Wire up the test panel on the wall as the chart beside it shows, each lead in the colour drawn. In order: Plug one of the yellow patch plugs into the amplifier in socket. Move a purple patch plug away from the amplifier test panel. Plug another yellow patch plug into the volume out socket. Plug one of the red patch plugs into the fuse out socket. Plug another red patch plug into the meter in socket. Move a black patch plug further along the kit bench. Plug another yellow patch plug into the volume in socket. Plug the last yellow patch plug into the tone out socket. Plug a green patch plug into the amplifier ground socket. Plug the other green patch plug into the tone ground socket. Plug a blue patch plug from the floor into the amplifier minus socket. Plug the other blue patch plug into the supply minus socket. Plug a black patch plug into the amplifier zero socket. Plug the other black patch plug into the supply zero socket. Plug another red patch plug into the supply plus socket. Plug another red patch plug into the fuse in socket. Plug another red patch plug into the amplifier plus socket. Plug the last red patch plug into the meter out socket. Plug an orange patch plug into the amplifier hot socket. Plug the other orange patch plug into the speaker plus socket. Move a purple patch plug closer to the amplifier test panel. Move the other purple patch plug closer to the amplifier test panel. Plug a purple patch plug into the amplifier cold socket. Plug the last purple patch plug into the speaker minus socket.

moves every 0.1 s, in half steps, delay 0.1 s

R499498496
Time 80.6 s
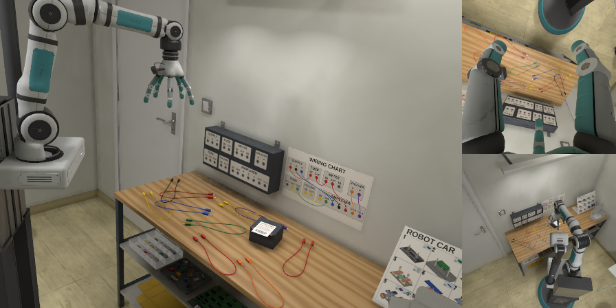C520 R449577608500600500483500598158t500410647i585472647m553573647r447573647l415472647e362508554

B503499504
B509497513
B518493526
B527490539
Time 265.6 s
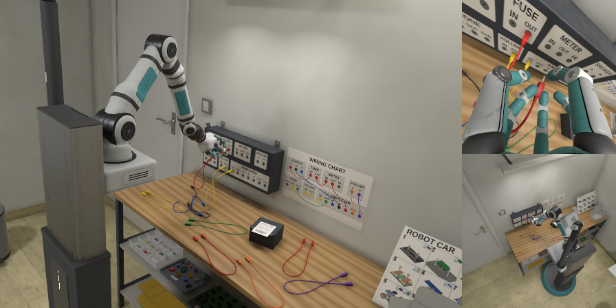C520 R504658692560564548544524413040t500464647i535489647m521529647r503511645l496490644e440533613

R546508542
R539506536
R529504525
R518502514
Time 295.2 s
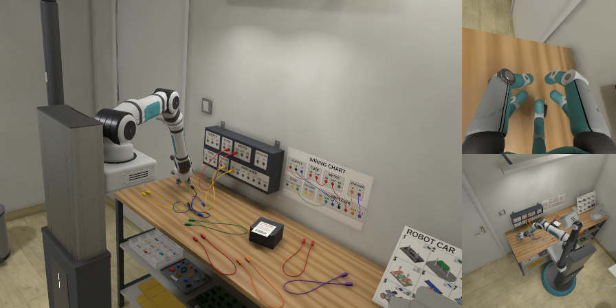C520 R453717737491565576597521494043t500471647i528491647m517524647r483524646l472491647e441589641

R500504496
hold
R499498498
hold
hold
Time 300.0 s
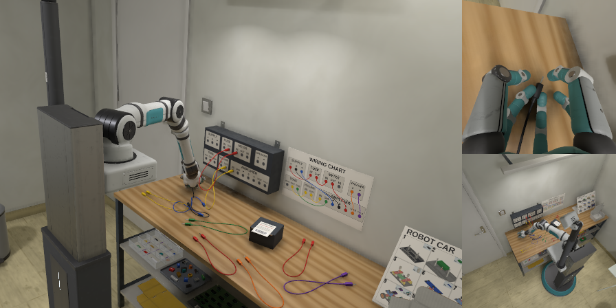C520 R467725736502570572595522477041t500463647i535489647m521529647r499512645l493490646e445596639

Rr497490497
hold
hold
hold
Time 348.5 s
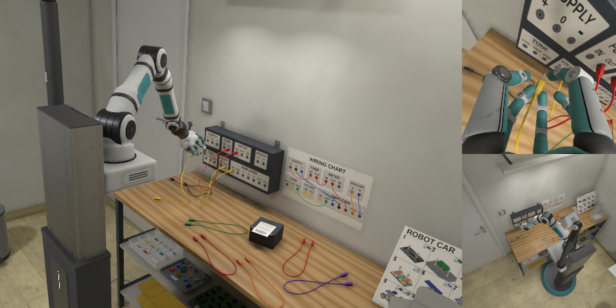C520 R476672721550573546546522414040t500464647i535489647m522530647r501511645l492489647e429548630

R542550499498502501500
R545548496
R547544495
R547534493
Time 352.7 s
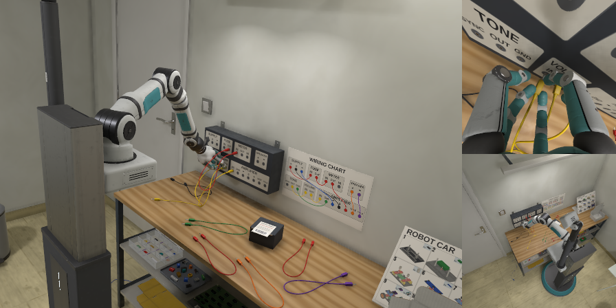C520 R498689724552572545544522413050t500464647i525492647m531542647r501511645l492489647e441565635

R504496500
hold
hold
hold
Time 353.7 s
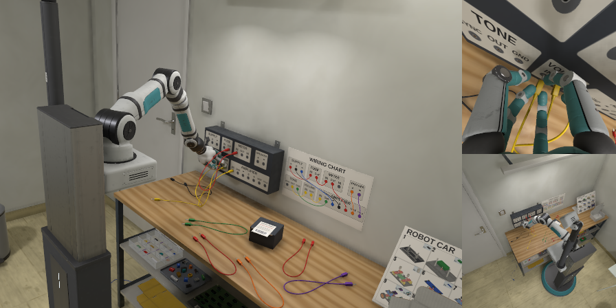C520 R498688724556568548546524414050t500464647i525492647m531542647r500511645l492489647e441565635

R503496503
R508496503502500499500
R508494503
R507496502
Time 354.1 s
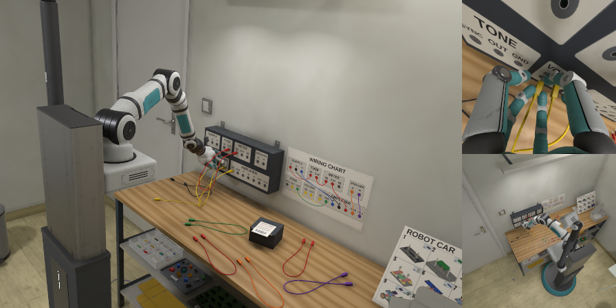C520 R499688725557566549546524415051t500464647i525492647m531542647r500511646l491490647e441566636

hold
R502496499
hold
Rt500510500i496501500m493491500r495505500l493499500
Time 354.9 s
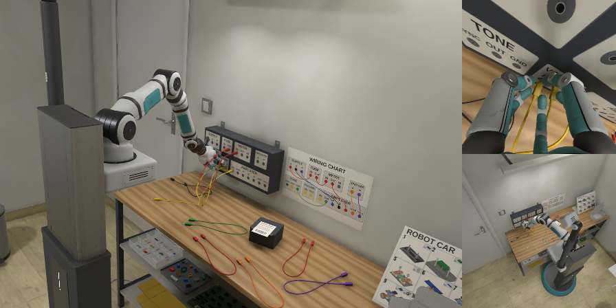C520 R500688726557566549546524415040t500477647i522493647m523533649r494520645l481487647e441566636

Rm490486498r496501501l498502501
Rm490484496r498499501l501503500
Rl502502500
hold
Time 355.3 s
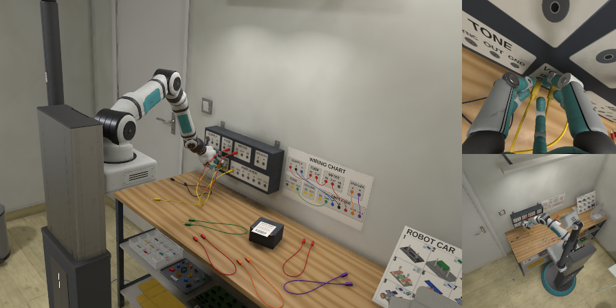C520 R500688725557566549545524414038t500478647i521493647m521528650r490520646l480489647e441566636

hold
hold
R493496498
R492490497
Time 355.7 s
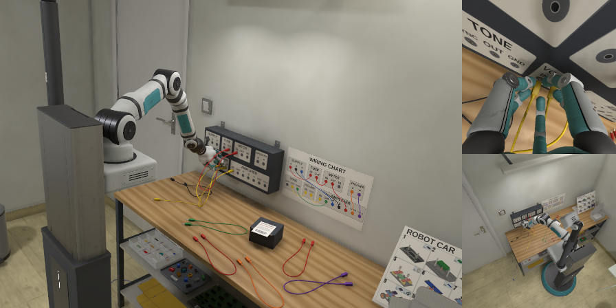C520 R500687725557566549546524414036t500478647i521493647m521526650r490520646l480489647e441566636

R492492497
Rr499500500l500501500
Rr498499500l499503500
Rr498499501
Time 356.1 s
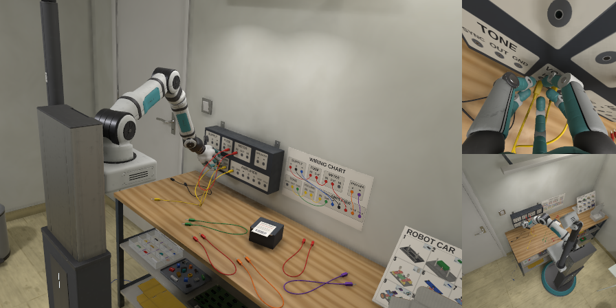C520 R499687725557566549546524415028t500478647i521493647m513516646r489520646l480490647e441565635

Rm499500500r498499501
Rl499501500
Rm497497499r499499500l499501500
Rm500501500
hold
Rm502503501
hold
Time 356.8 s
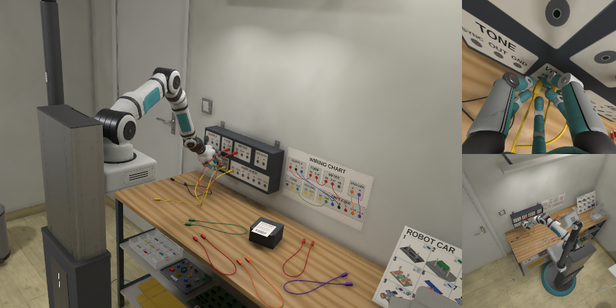C520 R499687725557566549546524415028t500478647i521493647m512516646r487518647l479493647e441565635

hold
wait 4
R500500494504500494500
R496502491510498488500
R495506493516496481500
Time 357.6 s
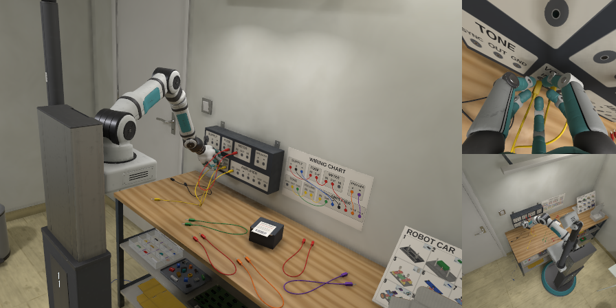C520 R499687725559563551547525415029t500478647i521493647m513517646r487518647l479493647e440566636

R499510496521496477500
R499510498524496474500
R497510497524496472500
R497510497524496472500
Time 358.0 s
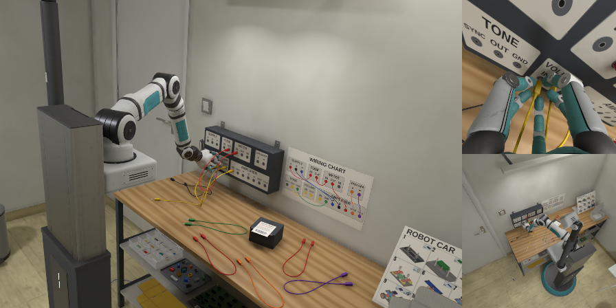C520 R499689725566543561554529421029t500478647i521493647m513517646r487518647l479493647e440575639

R499508496524496474500
R500506496519496478500
R500506496513496484500
R501502497509498490500
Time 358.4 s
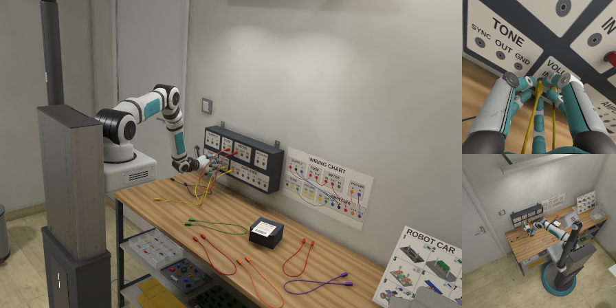C520 R498690725570521568562530428029t500478647i521493647m513518646r487518647l479493647e440586641

hold
hold
hold
Rt500504500i497501500m498498500r502497500l504501500
Rt500505500i495502500m497496500r503496500l505502500
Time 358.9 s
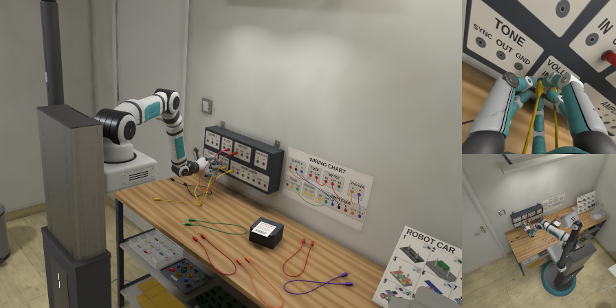C520 R498691725570517569563530429029t500478647i521493647m513518646r487518647l479493647e440587641

Rt500505500r503496500l505502500
Rt500505500i495502500m497496500r503495500l506502500
Rt500505500i495502500m497496500r503495500l506502500
Rt500505500i495502500m497496500r503495500l506502500
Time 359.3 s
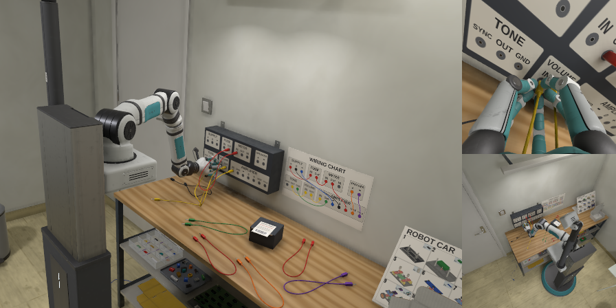C520 R498691725570517569563530429017t500484647i516495647m510513647r490514647l485495647e440587641

Rt500505500i494502500m497496500r504495500l506502500
Rt500505500i494502500m499499500r502498499l501500499
Rt500506497i491503495m494492495r506492495l510503494
Rt500517488i476508481m485479482r516479481l526508480
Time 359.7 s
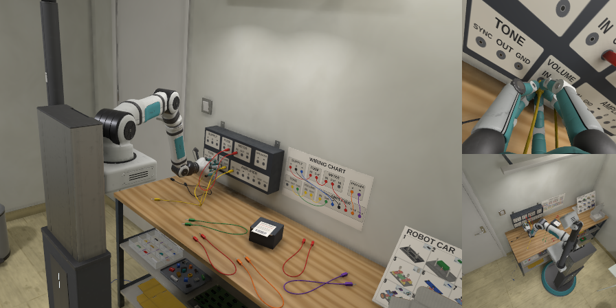C520 R498691725570517569563530429011t500488648i513496648m508512648r491511648l487496648e440587641

Rt500525479i465511467m478469468r523469467l537512467
Rt500520485i471509476m482474476r519475476l531510476
Rt500520486i470509475m481473475r519475476l531510475
Rt500523483i466510470m480471470r521473471l534511470
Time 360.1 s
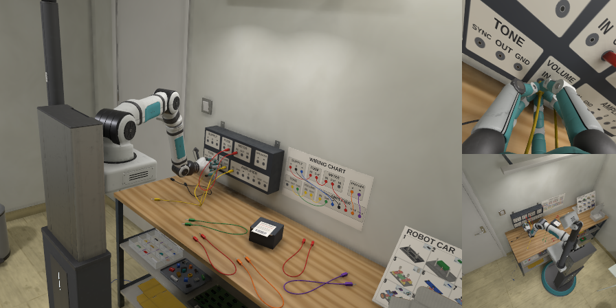C520 R499690725570517569563530429007t500490645i511497646m507510646r493509646l489497646e440587641

Rt500525481i464511466m478468466r523470467l537512466
Rt500526479i462512464m477467464r524469465l538512464
hold
R502498499r524470465
R509498507
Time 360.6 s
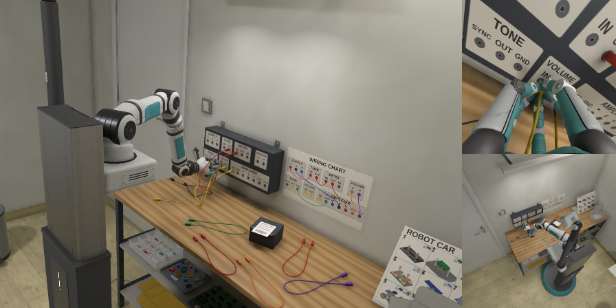C520 R499690725570517569563530429006t500490645i511497646m507510646r493508646l489497646e440588641

R516498513t500523482i465511468m479469468r522472469l535511469
R521496516t500526480i463512464m478467464r524470465l538512465
R522496518
R519496516t500526479m478468465r524469465l538512464
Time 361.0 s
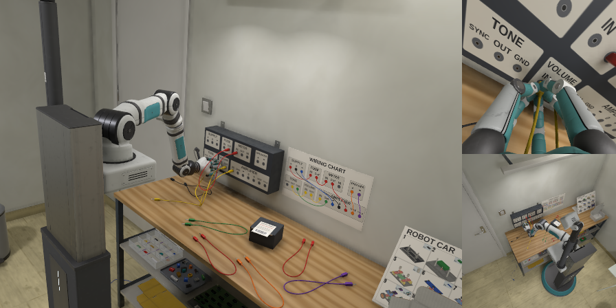C520 R500691727570517569563530429006t500491645i511497646m507510646r493508646l489497646e441589641

R522496518
hold
R521496516
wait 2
R516496509
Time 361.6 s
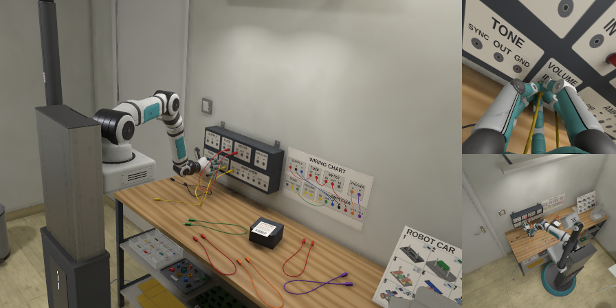C520 R500691727570517569563530429006t500491645i511497645m506511645r492508646l489497646e441589641

R510496503
R504496499
R500496494
R499496492
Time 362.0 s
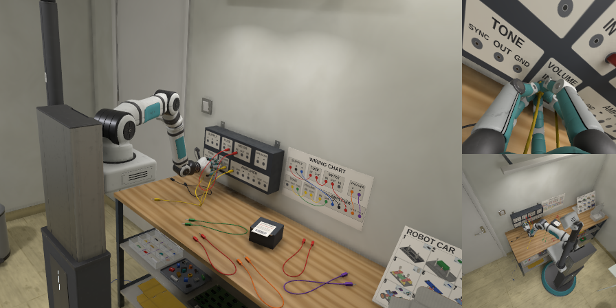C520 R500691727570517569563530429006t500491645i511497645m506511646r492508646l489496646e441588641

hold
hold
R500496496t500514491i479507485m487481485r514483485l522507485
R503496497t500499500i499500500m500499500r500499500l501500500
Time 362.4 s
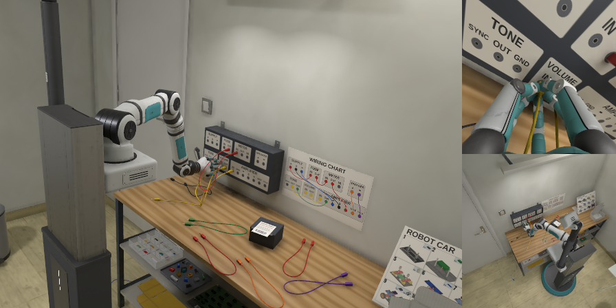C520 R500691727570517569563530429006t500490645i511497646m506511646r492508646l489496646e441588641

Ri501500500m500501500r500501500l499500500
R500496496
R492496490t500501499m500500499r500500499
R482496481t500500499i500500499m500500499r500500499l500500499
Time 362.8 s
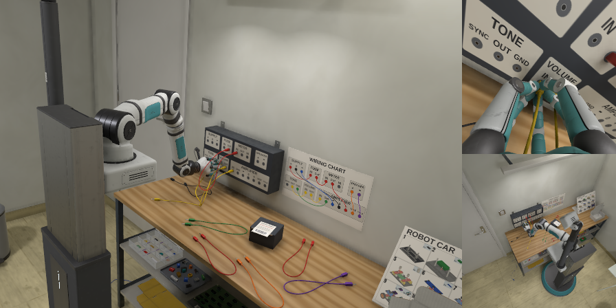C520 R499691726570517569563530429011t500488646i514496646m507513646r490510647l487495647e441588641

R472496470t500496499i504499499m503503499r498503499l496499499
R464496462t500490500i508497500m506507500r495508500l491497499
R462494461499500503500t500487501i511496501m508509501r494511500l489497500
R462488463497500503500t500487502i512495501m508510501r493512501l488496501
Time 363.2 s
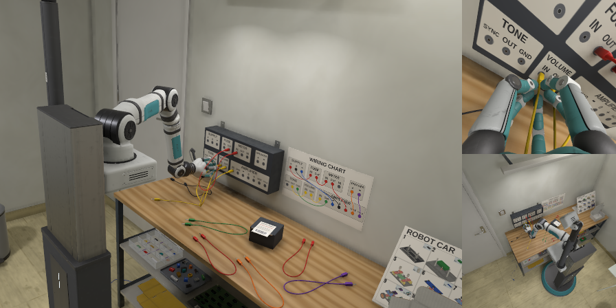C520 R492690719570518569563531429026t500479645i519494646m512518646r487515646l480493646e438583641

R464484462495500504500t500488501i512496501m508510501r493511501l488496501
R464482462494500507500t500488501i512496501m508510501r493511501l488496501
R465482464494500507500t500488500i512496500m508510500r493510500l488496500
R465482464494502507500t500488500i512496500m507510500r493510500l488496500
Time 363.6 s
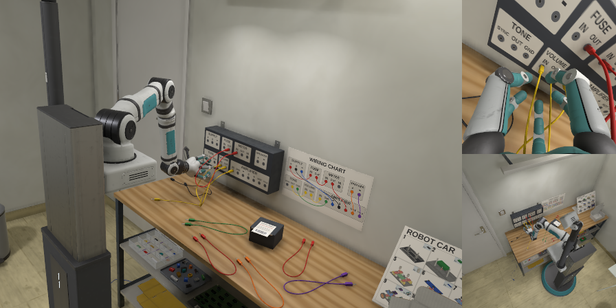C520 R484687711569524569562530427055t500464647i533489647m521529647r479528647l467489647e434574641

R464482462494502507500t500491500i509497500m505507500r494508500l491497500
R464480462494500507500i506498500
R465480464494500507500
R466482466494500507500m501501500
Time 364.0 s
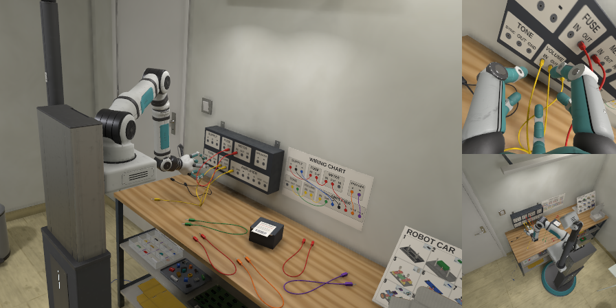C520 R476683703568531567560530426073t500455647i542486647m526535647r474536647l458486647e429564639

R474486471
R484490480499500503500
R492494490498500501500
hold
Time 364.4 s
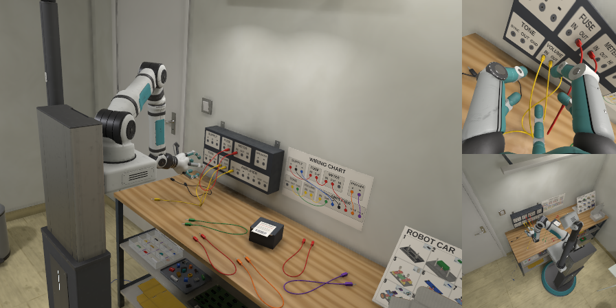C520 R472681698567534566560529425074t500455647i543486647m526536647r473536647l458486647e426560638

hold
hold
hold
hold
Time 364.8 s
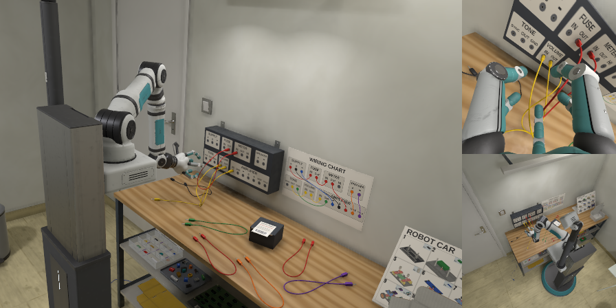C520 R472682698567534566560529425074t500455647i543486647m526536647r473536647l458486647e426560638

hold
hold
hold
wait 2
R496496495499490503500t500503500i497501500m498498500r502497500l503501500
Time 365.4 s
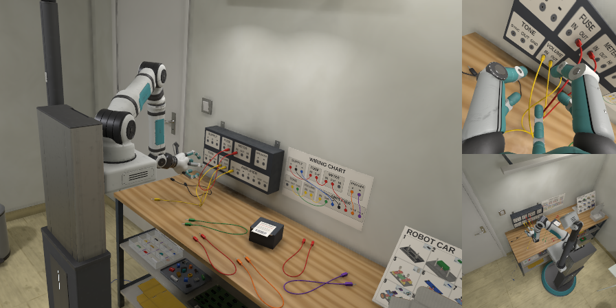C520 R472682698567534566560529425074t500455647i543486647m526536647r473536647l458486647e426560638

R493492492499480503500t500507500i494502500m496495500r504495500l506502500
R489488489497470503500t500510500i491503500m494492500r506492500l509503500
R485488489495460504500t500511500i489503500m493491500r507491500l511504500
R480490486495454504500t500505498i494502498m496495498r504495498l506502498
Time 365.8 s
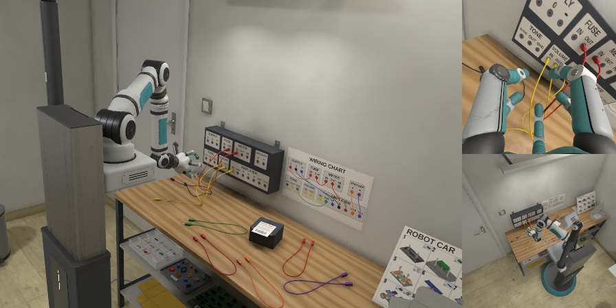C520 R469680698553537576571529436059t500463647i536488647m522531647r477531647l464488647e433556634

R477490483495450504500t500518492i475508488m485479488r516479488l525508488
R474490482494448502500t500502500i499501500m499498500r501498500l502501500
R475492484493448503500t500500502i500500502m501500502r500500502l499500502
R475494484493448503500t500503500i496501500m498496500r503496500l504502500
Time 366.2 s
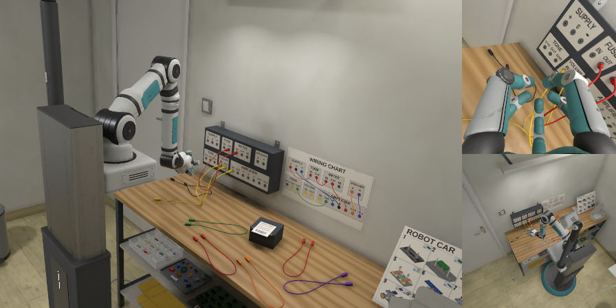C520 R463679695522541588590528465033t500474644i523493643m514519643r486519643l478493643e446551626

R477496483494448502500t500521489i472509483m483477483r517477483l528509483
R477498485494448500500t500500501i500500501m500500501r500500501l500500501
R477498485494448500500t500491505i511496506m507510506r493510506l488496506
R475500484493446498500t500486507i518495509r489515509l482495509
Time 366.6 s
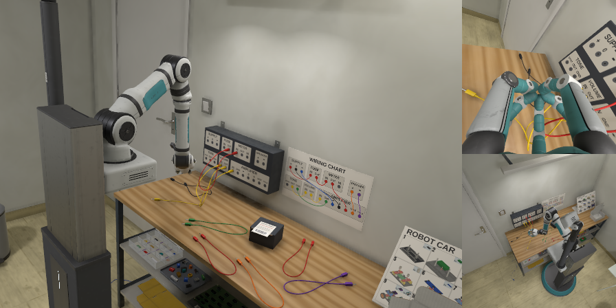C520 R457678692487546588596527500016t500481642i514495640m509512640r491512641l487495640e455550620

R475504486492444497500
R475508486492442497500m502503501
R475510484492442497500
R473512485493440494500
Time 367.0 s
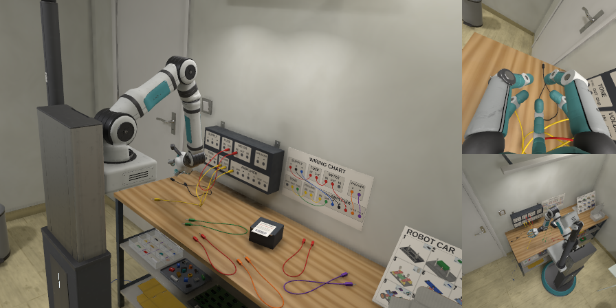C520 R450680689453551572588526539042t500471647i527491646m517523647r483523647l473491647e459552618

R471514485493438494500
R470520483493438492500
R470522483495438491500
R468524484496436491500
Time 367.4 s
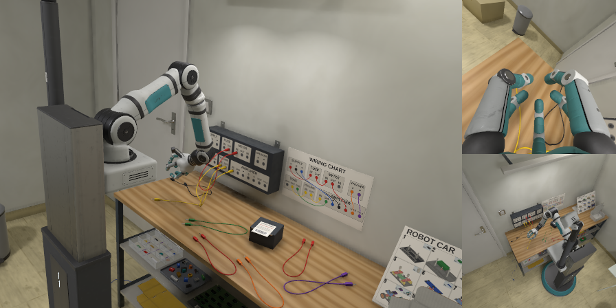C520 R443684685429558541563525573043t500471647i528491646m517524647r483524647l473491647e459558622

R470528483496438491500
R475530484497448493500
R480530486498460494500
R486524490499474496500
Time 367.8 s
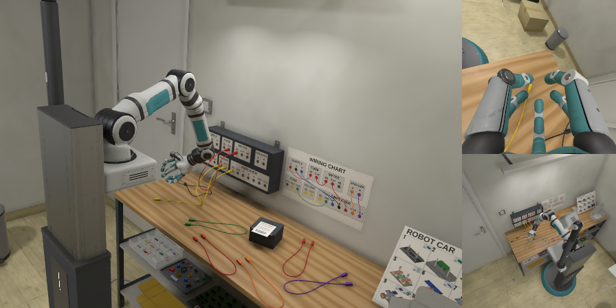C520 R437691681423563508528524593043t500471647i528491646m517524647r483524647l473491647e455567629

R493518494499484498500
hold
R499500498
R499498498
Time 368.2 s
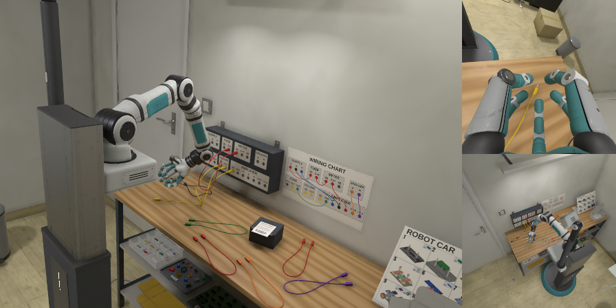C520 R436695680423564499519524595043t500471647i528491646m517524647r483524647l473491647e454570631

hold
R499500498
R496508501
R491520505
R487532511
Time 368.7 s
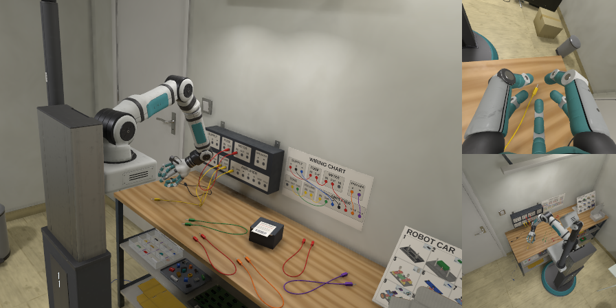C520 R435697680423564499519524595043t500471647i528491646m517524647r483524647l473491647e454573632

R484538515502502499500
R484542515
R484542515
R484544515
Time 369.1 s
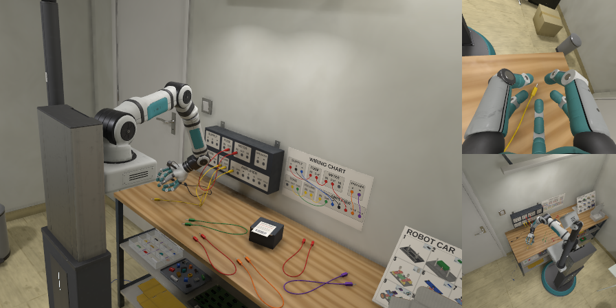C520 R431706684423564500519524595043t500471647i528491646m517524647r483524647l473491647e452582635

R485544516499502498500
R485542516
R484538515502502499500
R486530509
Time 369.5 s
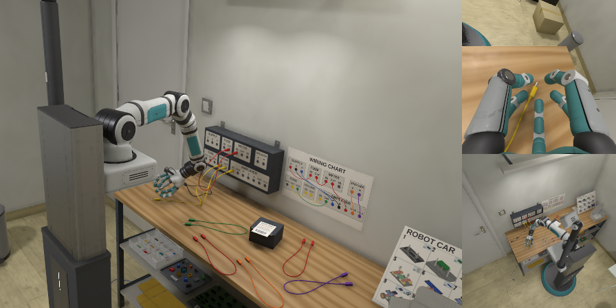C520 R428716688423564500520524595043t500471647i528491646m517524647r483524647l473491647e450592637

R491520505
R496508501
hold
R499498498
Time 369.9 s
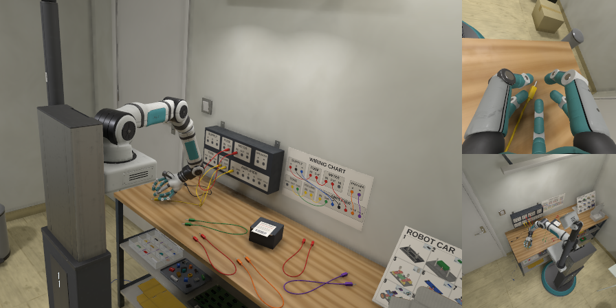C520 R426720690423564501521523595043t500471647i528491646m517524647r483524647l473491647e449595637

hold
hold
R499504498
R499510498
R497514497
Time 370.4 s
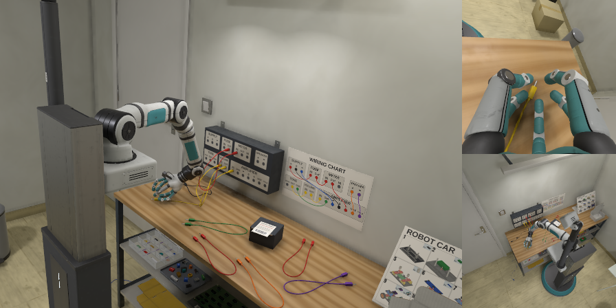C520 R426721690424564501521523595043t500471647i528491646m517524647r483524647l473491647e449596637

R495516498
R497514497
R499510496
hold
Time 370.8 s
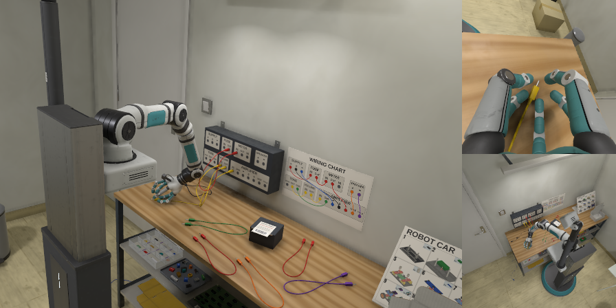C520 R426724690424565501521523595041t500471647i528491646m517524647r485523646l475490646e449599637

Rl496501501
R497504497r496502501l495501501
Rr495502501l494501501
Rt500493500i507498500m504506500r504491501l508505501
Rr505490501l510506501
Rt500494500r504491500l509506500
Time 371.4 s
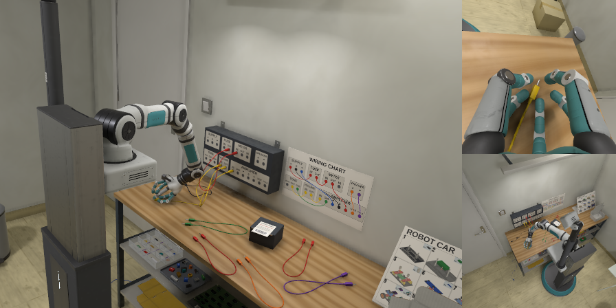C520 R426724690424565501521523595043t500467647i530490646m519526647r487520647l478491647e449599638

Rr502494500
Rl503504500
Rr500494500l503505500
Rr501493499l505505500
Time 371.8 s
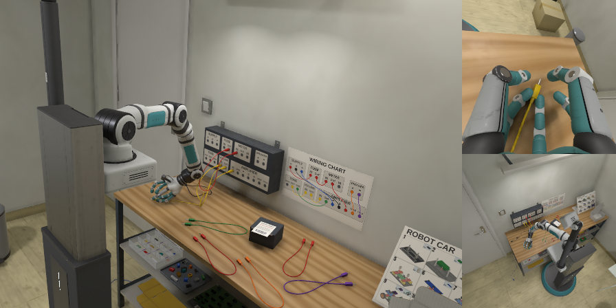C520 R425725690424565501521523595045t500463647i534489646m521529647r490516648l483493648e449600638

hold
hold
hold
hold
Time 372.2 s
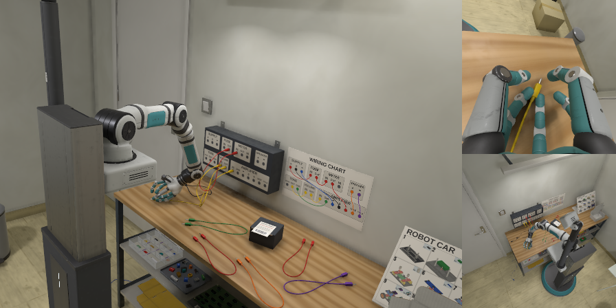C520 R425725690424564501521523595044t500463647i534489646m521529647r492515649l485492650e449600637

Rr510483489l517508489
Rr510482488l518508489
Rr507483490l514509491
Rr498487495l505511496
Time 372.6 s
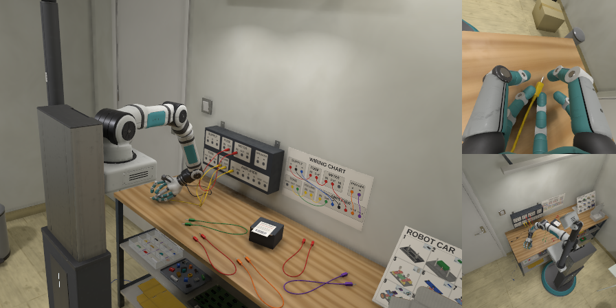C520 R425725690424564501521523595040t500463647i534489646m521529647r501512645l494490645e449600637

hold
Rl504512496
hold
hold
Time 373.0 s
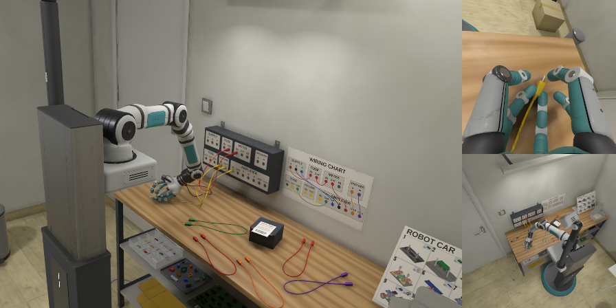C520 R425725690424564501521523595040t500464647i534489646m521529647r500511645l493490645e449600637

hold
R499484498
R499468498
R499452498
R499442498
